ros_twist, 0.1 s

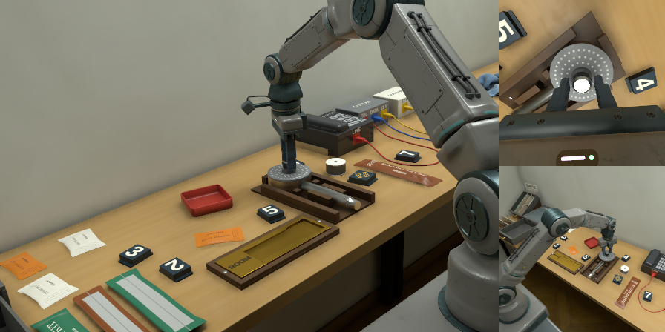R 664 -155 74, 1 -1 -100, 88 -47 1, 37. Camera -254 667 571, 74 -56 -38, -63 -77 -8

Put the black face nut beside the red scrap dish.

twist: {linear: {x: -0.002, y: 0.004, z: 0.000}, angular: {x: 0.00, y: -0.06, z: -1.96}}
gripper: {position: 0.037}
